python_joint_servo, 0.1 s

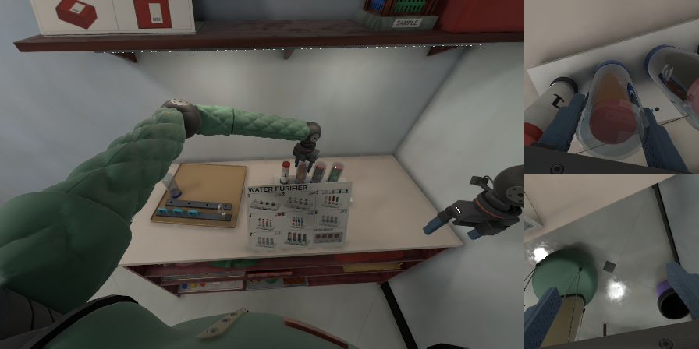R joints 102 99 -113 138 -99 84 -140, 438 -500 316, 0 0 -100, 0 -100 0, 110. L joints 82 12 -104 78 85 -72 42, 815 -119 156, 0 0 -100, -44 -90 0, 56. Torso joints 860. Base. Head 7 47. Camera 140 3 818, 67 8 -74, 12 -99 0
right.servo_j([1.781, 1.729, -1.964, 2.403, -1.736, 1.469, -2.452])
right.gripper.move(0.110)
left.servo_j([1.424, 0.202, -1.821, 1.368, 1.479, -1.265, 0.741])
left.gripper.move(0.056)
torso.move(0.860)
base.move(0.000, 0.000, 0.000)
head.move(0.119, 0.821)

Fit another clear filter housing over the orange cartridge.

left.servo_j([1.431, 0.198, -1.838, 1.363, 1.489, -1.253, 0.251])
left.gripper.move(0.042)
